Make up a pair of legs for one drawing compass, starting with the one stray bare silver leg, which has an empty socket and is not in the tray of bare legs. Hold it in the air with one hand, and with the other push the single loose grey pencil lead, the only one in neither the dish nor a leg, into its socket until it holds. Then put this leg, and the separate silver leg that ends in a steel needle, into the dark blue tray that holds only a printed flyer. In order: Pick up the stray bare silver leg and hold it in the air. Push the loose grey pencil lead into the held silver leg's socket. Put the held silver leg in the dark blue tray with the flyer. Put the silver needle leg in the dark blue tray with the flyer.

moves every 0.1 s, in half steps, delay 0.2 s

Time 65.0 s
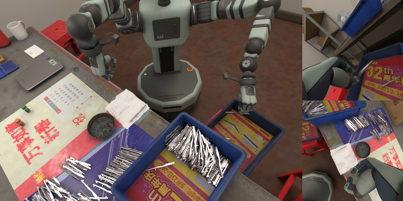C553 R453612375534574558462567436004t514527590i515552591m505537562r491534555e448581439 L577676357490595472506528596000t513468604i514455605m506462553r491464547e615612454

L513598498508504495500
L503590502
L501576503498500499500
L498564503
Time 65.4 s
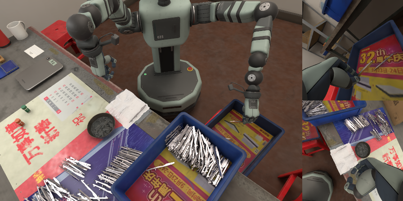C553 R453612375534574558462567436004t514527590i515552591m505537562r491534555e448580439 L584694356497599485513515598000t513468604i514455605m506462553r491464547e611617446

L499552502
L499540502
L499524502t501492498
hold
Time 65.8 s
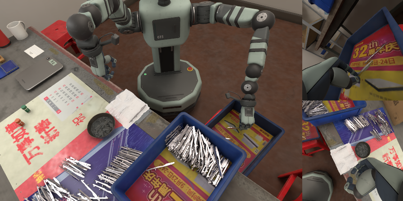C553 R453612375534574558462567436004t514527590i515552591m505537562r491534555e448580439 L584709356497599485513515598000t513468604i514455605m506462553r491464547e610624443

L499500502
hold
hold
hold
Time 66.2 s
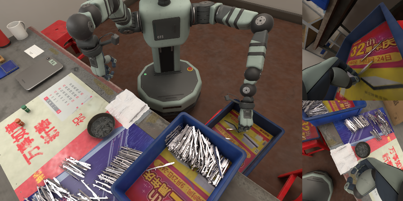C553 R453612375534574558462567436004t514527590i515552591m505537562r491534555e448580439 L584712356497599485513515598000t513468604i514455605m506462553r491464547e609626442

hold
R498500503
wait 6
L499500502
L499506502
L499510502
L500510500
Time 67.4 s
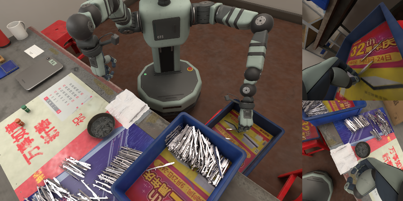C553 R452612375534574558462567436004t514527590i515552591m505537562r491534555e448580439 L584712356497599485513515598000t513468604i514455605m506462553r491464547e609626442

L500510500
L499510502
L499510502
L499498502
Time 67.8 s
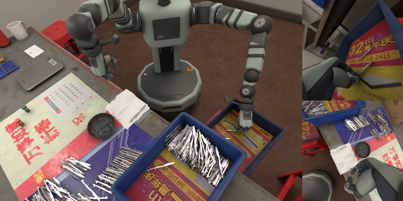C553 R452612375534574558462567436004t514527590i515552591m505537562r491534555e448580439 L584715356497599485513515598000t513468604i514455605m506462553r491464547e609628441

hold
hold
hold
hold
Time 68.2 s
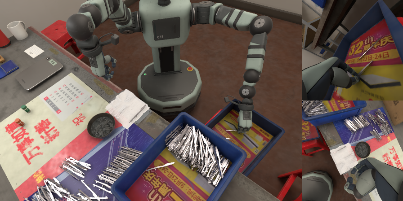C553 R452612375534574558462567436004t514527590i515552591m505537562r491534555e448580439 L584715356497599485513515598000t513467604i514455605m506462553r491464547e609628441

hold
Lt501492498
Lt500494498i501507498m500500501r500500501
L499496502t500501499i500499499m500502503r500501504
Lt500507500i499492500m500500505r500502506
Lt500509500i499490500m500501507r500502506
Lt501509500i499490500r500500505
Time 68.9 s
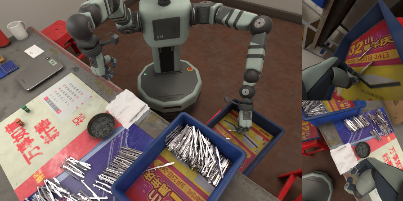C553 R452612375534574558462567436004t514527590i515552591m505537562r491534555e448580439 L584715356497599485513515598000t512468604i514454605m506463555r492465549e609628441

Lt500505500i499495500m500500504r500500503
Li500498500
L500496500m500500502
L499480502t500501501
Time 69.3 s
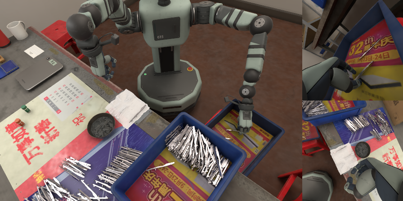C553 R452612375534574558462567436004t514527590i515552591m505537562r491534555e448580439 L584715356497599485513515598010t513477604i513445605m506463561r492466555e609628441

L499460502
L499432502t500499500
L499412502t500499500
L500396507
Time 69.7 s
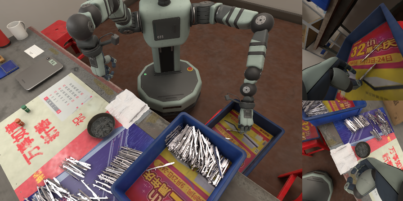C553 R452612375534574558462567436004t514527590i515552591m505537562r491534555e448580439 L584710356497599485513516598011t512478605i513444605m506463562r492466555e609626442

L503392514
L509394528e522456546
L512402542
L515416553
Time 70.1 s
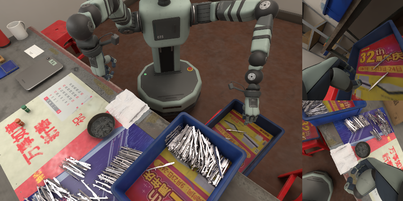C553 R452612375534574558462567436004t514527590i515552591m505537562r491534555e448580439 L585689358497599485513516598010t513477605i513444605m506463563r492466555e612615448

L515430558
L515444553
L515452546
L512462538
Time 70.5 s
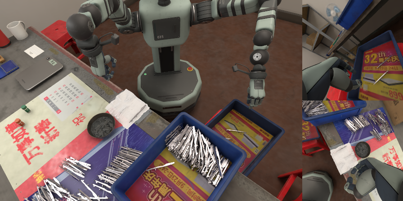C553 R452612375534574558462567436004t514527590i515552591m505537562r491534555e448580439 L588674367497599484513516598010t513477605i513444605m506463563r492466555e618608461

L508470530
L503482518
hold
hold
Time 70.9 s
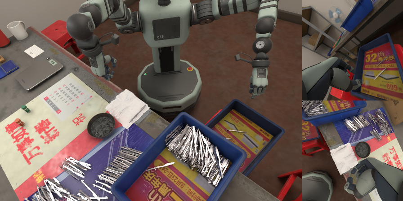C553 R452612375534574558462567436004t514527590i515552591m505537562r491534555e448580439 L591665376497599485513516598010t513477605i513444605m506463563r492466555e622608470

hold
hold
hold
hold
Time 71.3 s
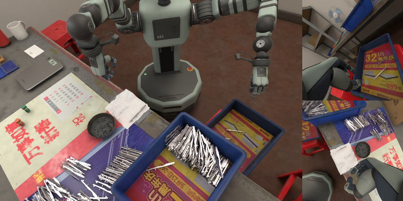C553 R452612375534574558462567436004t514527590i515552591m505537562r491534555e448580439 L591665376497599485513515598010t513477605i513444605m506463563r492466555e622608471

hold
hold
hold
hold
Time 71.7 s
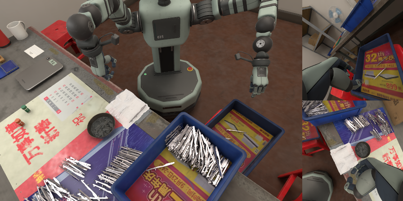C553 R452612375534574558462567436004t514527590i515552591m505537562r491534555e448580439 L591665376497599485513515598010t513477605i513444605m506463563r492466555e622608471

done
